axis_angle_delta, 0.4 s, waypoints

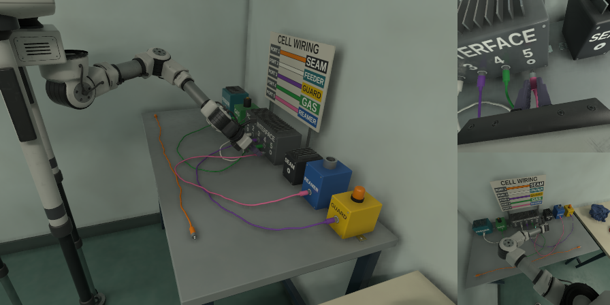R 824 -197 51, 70 -15 -70, -21 -98 0, 14. Base. Camera 190 -971 583, 48 74 -48, 85 -53 3

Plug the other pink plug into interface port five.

position: 2.3 -0.6 0.1; gripper: 0.0
base: 0.0 0.0 0.0
